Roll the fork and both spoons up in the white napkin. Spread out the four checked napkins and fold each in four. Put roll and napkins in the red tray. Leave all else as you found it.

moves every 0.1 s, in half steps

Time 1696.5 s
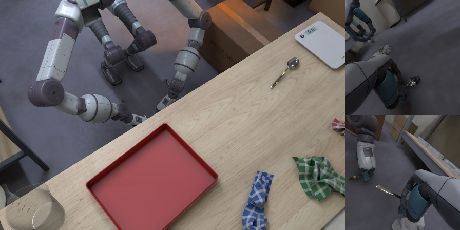C561 R452912457500600500599500485000t524546633i528567635m509555582e361769427 L480945506500600500565500576006t524461633i527423635m509446593e539842618

L500520502
L500518502
L500514500
L500512498
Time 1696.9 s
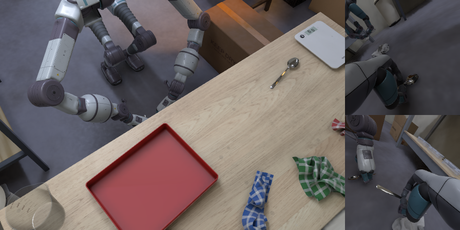C561 R452912457500600500599500485000t524546633i528567635m509555582e361769427 L480948506500600500565500576006t524461633i527423635m509446593e538843617

L500510500
L500506500
hold
L500502500
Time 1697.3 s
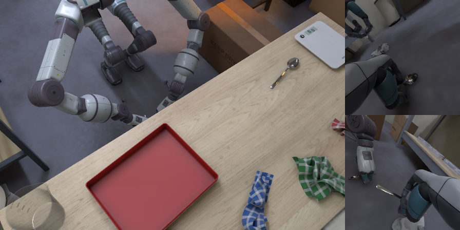C561 R452912457500600500599500485000t524546633i528567635m509555582e361769427 L480950506500600500565500576006t524461633i527423635m509446593e537843617

hold
L500500500
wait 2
L500502500
hold
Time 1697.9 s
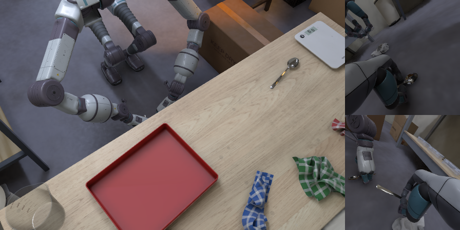C561 R452912457500600500599500485000t524546633i528567635m509555582e361769427 L480950506500600500565500576006t524461633i527423635m509446593e537843617

L500502500
hold
L500502500
Li499499500
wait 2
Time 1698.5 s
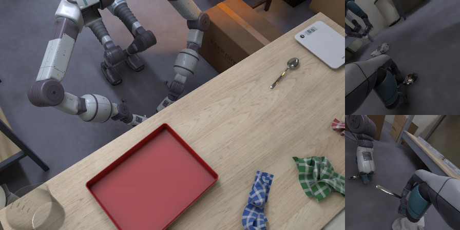C561 R452912457500600500599500485000t524546633i528567635m509555582e361769427 L480950506500600500565500576007t524461633i526423635m509446593e537843617

hold
L500502500
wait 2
Lt500496500i500502501
Lt500495500i501504501
hold
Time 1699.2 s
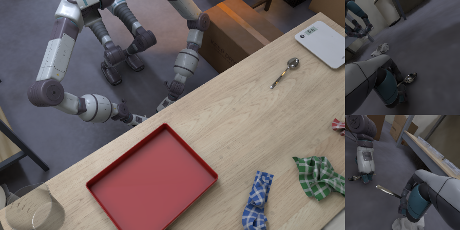C561 R452912457501600500599500485000t524546633i528567635m509555582e361769427 L480950506500600500565500576002t524457633i527425635m509446593e537843617

Lt500497500i501505500
Lt500497500i500505500
Lt500497500i500505500
Lt500497500i500505500
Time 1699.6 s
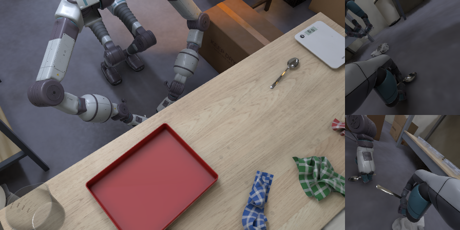C561 R452912457501600500599500485000t524546633i528567635m509555582e361769427 L480950506500600500565500576000t524454633i527430635m509446593e537843617

Lt499500500i500502500
Lt500499499i500501499m500500499
Lt501497497i501502498m500500496
hold
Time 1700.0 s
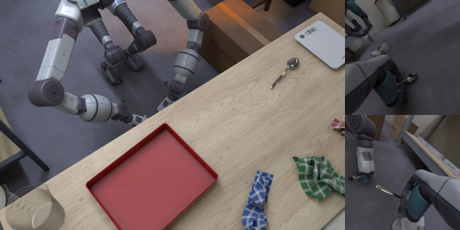C561 R452912457500600500599500485000t524546633i528567635m509555582e361769427 L480950506500600500565500576000t524454632i528431634m509446590e537843617

Lt500496499i500503499m500500496
Lm500500496
Lm500500496
Lt501497499m500500496
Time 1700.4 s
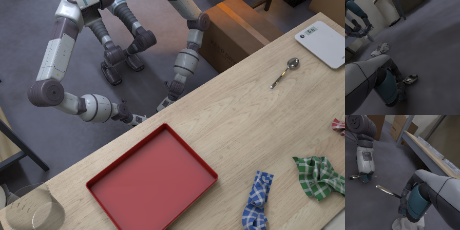C561 R452912457500600500599500485000t524546633i528567635m509555582e361769427 L480950506500600500565500576000t524453633i527432635m509446585e537843617

Li500503499m500500496
Lm500500496
L500502500
Lm500499497
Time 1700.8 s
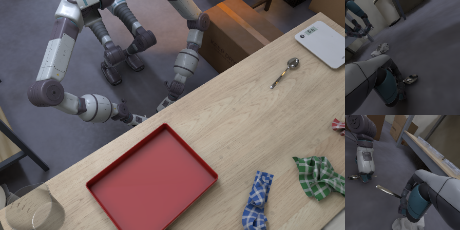C561 R452912457501600500599500485000t524546633i528567635m509555582e361769427 L480950506500600500565500576000t524453633i528432635m509445581e537843617

hold
hold
hold
L502498500
L502494500
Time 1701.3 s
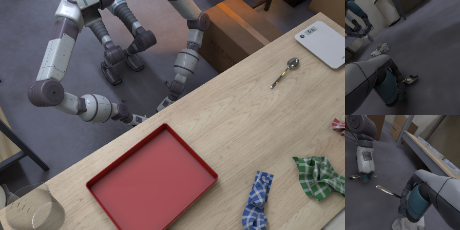C561 R452912457500600500599500485000t524546633i528567635m509555582e361769427 L480950506500600500565500576000t524453633i527432635m509445579e537843617

L500488500
L498482500
L498480500
L500480500
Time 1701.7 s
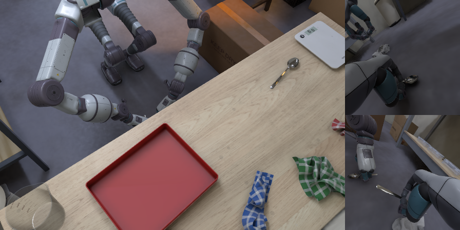C561 R452912457501600500599500485000t524546633i528567635m509555582e361769427 L480947506500600500565500576000t524453633i527432635m509445579e537843618

L500480500
L502478498
L506474501e516488502
L512472501
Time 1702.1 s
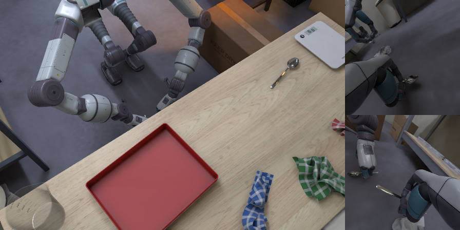C561 R452912457501600500599500485000t524546633i528567635m509555582e361769427 L481941506500600500565500576000t524453633i527432635m509445579e539841620

L514476503
L508480503
hold
L502496500
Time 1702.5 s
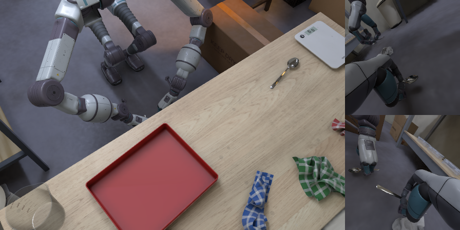C561 R452912457501600500599500485000t524546633i528567635m509555582e361769427 L482938507500600500565500576000t524453633i527432635m509445579e541839621

hold
L502500500
hold
R500496500e485504505 L500496500e487506509
R500488500e467510511 L498488500e464514523
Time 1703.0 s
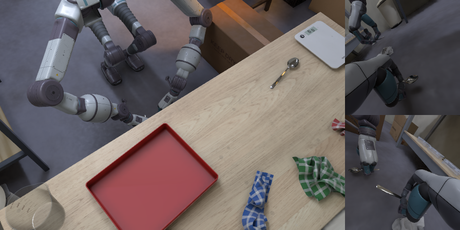C561 R452912457500600500599500485000t524546633i528567635m509555582e360769428 L482938507500600500565500576000t524453633i527432635m509445579e541840622

R498478502e456506516 L498480502e451512530
R500466500e456496518 L500470500e451504528
R500458500e460486518 L500460500e454494524
R500450498e462478519 L500450500e454488524
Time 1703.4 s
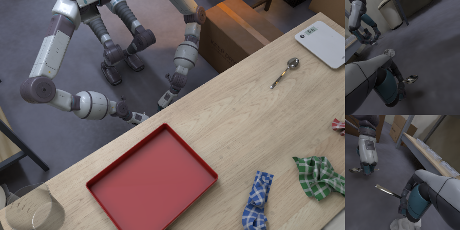C561 R452904457500600500599500485000t524546633i528567634m509555582e352769431 L482930507500600500565500576000t524453633i527432635m509445579e531840627

R502444498e464472519 L500444498e456484520
R500450498e472470517 L502450498e462478515
R500452498498502498500e478468516 L500454498e467472509
R500454500e482466516 L500456500e471468507
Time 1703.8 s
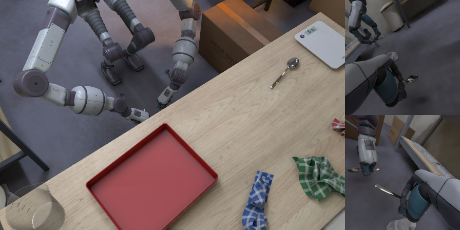C561 R452893457501600499599499484000t524546633i528567634m509555582e346762435 L483919506500600500565500576000t524453633i527432635m509445579e523836631

R502452500e484466517 L502454498500500498500e473466506
R500454500e486466517 L500454498e471466505
R500454498e487464515 L500452498e473464506
R500456498e489464515 L500456500e476462504
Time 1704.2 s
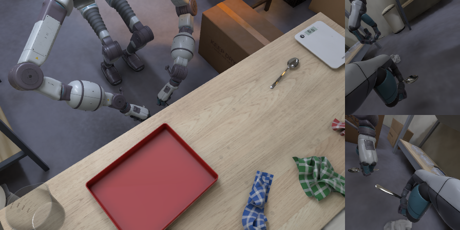C561 R452883457501600499599499484000t524546633i528567634m509555582e343754438 L483909506501600500565500576000t524453633i527432635m509445579e517828632

R502454498e491464515 L500456500e476462504
R500458500e491464515 L500458498e478460502
R500460500e493464515 L500460500e480460502
R500458500e493464515 L500458500e478460502
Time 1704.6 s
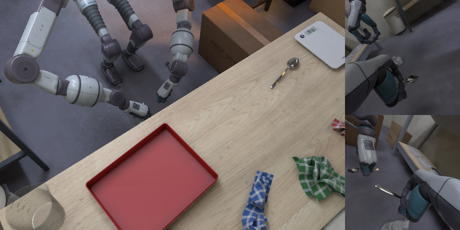C561 R452875456501600499599499484000t524546633i528567634m509555582e341747441 L483902506501600500565500576000t524453633i527432635m509445579e513820632

R500454500e491462515 L500454500e478460502
R500456500e493462515 L500458500e480458502
R500460500e495464516 L500462502e480458502
R500456500e493464513 L500456500e480458502
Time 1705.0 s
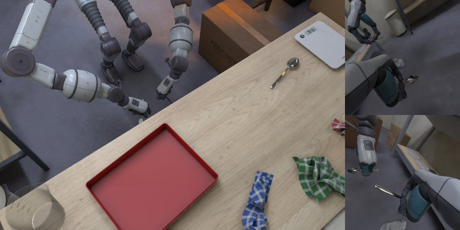C561 R452865456501600499599499484000t524546633i528567634m509555582e340739444 L483892506501600500565500576000t524453633i527432635m509445579e508811633

R500458502e493464513 L500456500e480460502
R500460500e493466513 L498460500e480462500
R500462500e493468513 L500462500e480462500
R500458500e491468513 L500458500e480462500
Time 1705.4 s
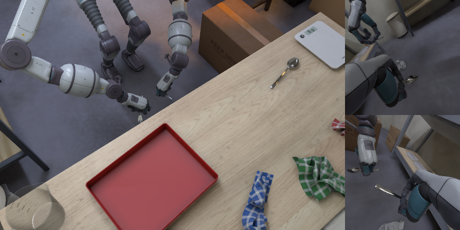C561 R452856456501600499599499484000t524546633i528567634m509555582e338731447 L483883506501600500565500576000t524453633i527432635m509445579e504803633

R500458502e491468513 L498460502e480462500
R498462502e491470515 L498462502e478464500
R500464500e490476517 L500464502e478464500
R500472502e492480517 L498470502e476464498
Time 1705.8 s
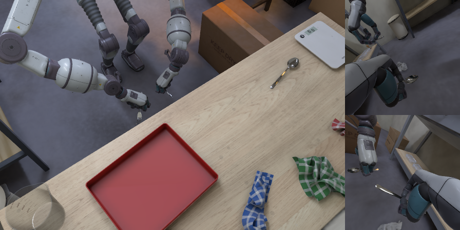C561 R452849457501600499599499484000t524546633i528567634m509555582e336725450 L483876506501600499565500576000t524453633i527432635m509445579e500795633

R500480502t499502499i500497499m500500501e490490517 L498480502e478476498
R500490502e489504515 L500490502502500500500e480492498
R498500502502500502500e489510509 Le486502501
hold
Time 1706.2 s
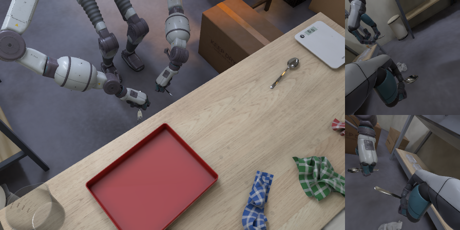C561 R452847457500600500599500484000t524546633i528566635m509555583e335725453 L482873507500600500565500576000t524453633i527432635m509445579e496792633

hold
hold
R496486496 L514482503
R493476489500502500500 L528466505500498500500
